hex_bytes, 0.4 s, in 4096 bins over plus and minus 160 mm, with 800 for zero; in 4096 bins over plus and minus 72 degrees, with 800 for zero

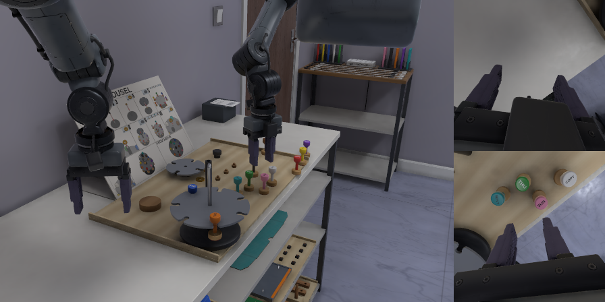R 97 470 1088, 0 100 0, 87 0 50, 41. L -240 419 736, 0 100 0, 100 0 7, 82. Base. Camera 1420, 0 38 92, 100 0 0

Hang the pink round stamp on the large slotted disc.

8D391794E8008008008FD80080080080080080020B800800800
